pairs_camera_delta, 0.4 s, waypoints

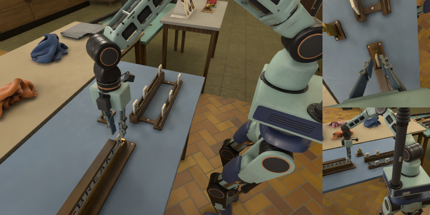R -148 75 644, -3 75 66, 95 24 -22, 26. Base. Camera 612, 2 -75 -66

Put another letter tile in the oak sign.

position x=+36 y=-116 z=+110 rotation rx=+0.0 ry=+0.1 rz=-0.1 | base forward=+0 left=+0 turn_left=+0.0
